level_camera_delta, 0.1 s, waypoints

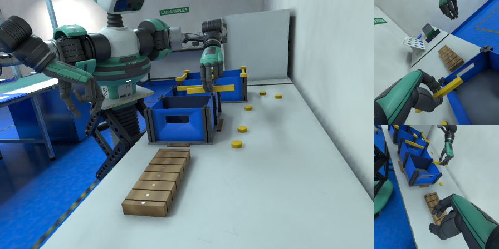R -278 177 631, -1 100 0, 91 1 42, 21, tips 15 28 125, 24 64 126, 7 65 125, -10 40 66, -21 39 60. L 55 205 881, 2 100 -6, 21 5 98, 7, tips 15 -36 124, 24 -58 125, 7 -58 126, -10 -43 56, -22 -42 51. Base. Camera 1184, -4 35 93, 100 10 0

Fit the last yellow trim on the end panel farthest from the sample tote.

Rt500500500m500499500r500500500l499501499 L460497486501498505493t502485495i499506498m499507497r500500500l501500500 B500501499
